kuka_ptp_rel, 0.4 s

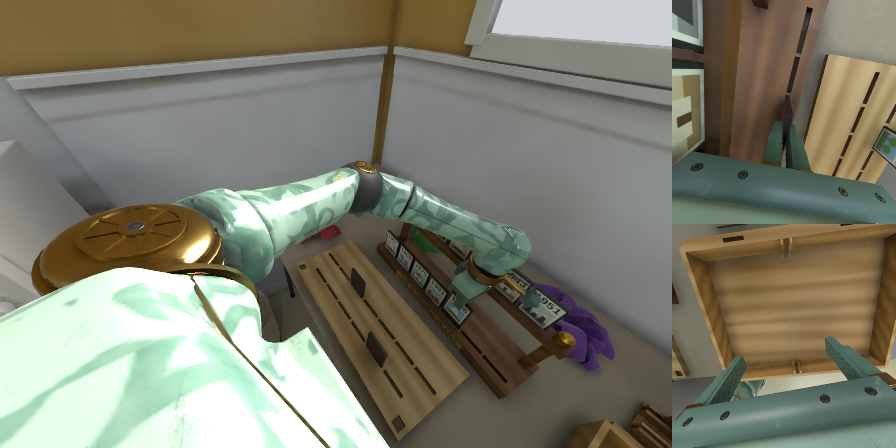R joints 101 80 -107 127 -126 96 18, 352 -355 981, 1 0 -100, 1 -100 0, 110. L joints 82 20 -98 75 107 -89 162, 525 106 878, 0 0 -100, -98 18 0, 7. Torso joints 364. Base. Camera 108 66 1406, 45 58 -68, 79 -61 0

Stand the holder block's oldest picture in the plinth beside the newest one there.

L: PTP_REL {A1 -1.86, A2 -0.70, A3 -0.17, A4 -1.75, A5 -1.86, A6 1.73, A7 -1.28}
L: GRIP(0.0)
